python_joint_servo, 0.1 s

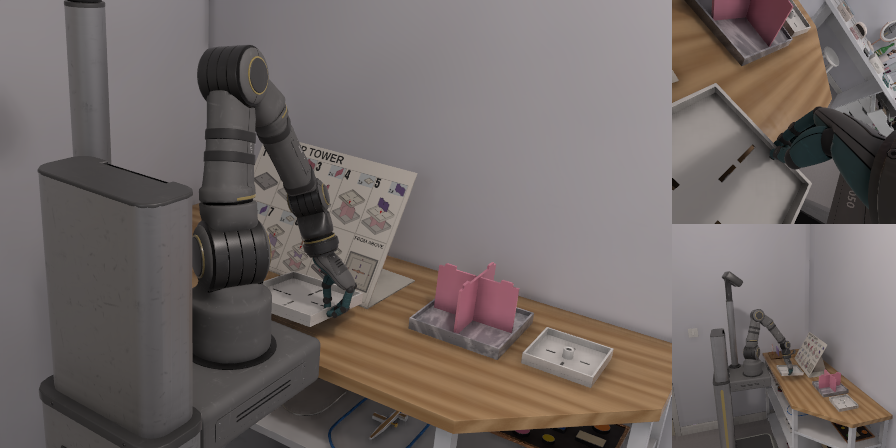R joints -61 12 -52 140 -21 37 113, 335 -6 70, -2 26 -97, 6 -96 -26, 0, tips 14 34 104, 17 44 105, 4 45 104. Torso joints 567. Base. Camera -760 -715 736, 78 51 -36, 56 -82 6
arm.servo_j([-1.062, 0.216, -0.903, 2.440, -0.362, 0.645, 1.973])
arm.gripper.move(0.000)
arm.move_thumb(0.014, 0.034, 0.104)
arm.move_index(0.017, 0.044, 0.105)
arm.move_middle(0.004, 0.045, 0.104)
torso.move(0.567)
base.move(0.000, 0.000, 0.000)

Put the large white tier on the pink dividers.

arm.servo_j([-1.019, 0.170, -0.939, 2.397, -0.389, 0.689, 1.902])
arm.move_thumb(0.020, 0.074, 0.075)
arm.move_index(0.016, 0.019, 0.088)
arm.move_middle(0.004, 0.030, 0.096)
